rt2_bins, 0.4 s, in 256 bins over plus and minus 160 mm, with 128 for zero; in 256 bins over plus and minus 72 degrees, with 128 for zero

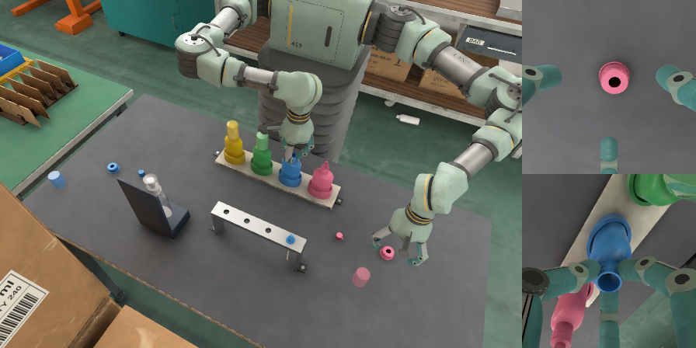R 387 81 129, 0 0 -100, -100 -5 0, 18, tips 0 -17 145, 15 9 145, -14 8 145. L 492 427 60, 0 0 -100, 48 -88 0, 90, tips 0 53 147, 46 -27 147, -46 -26 147. Base. Camera 1012 274 861, -56 -26 -79, -44 90 1

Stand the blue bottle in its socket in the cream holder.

0 128 128 128 128 128 128 249 128 124 131 134 131 131 123 132 131 128 126 121 128 128 128 123 128 120 128 121 132 128 135 132 128 128 128 128
